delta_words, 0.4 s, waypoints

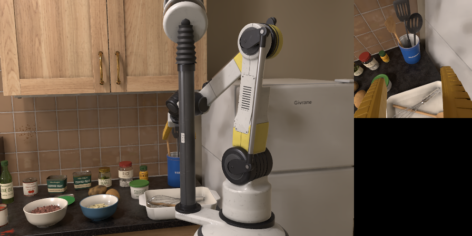R 5 314 1535, 1 68 73, 100 -1 -1, 103. Camera 625, 0 15 99, 100 2 0

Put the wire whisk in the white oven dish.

done
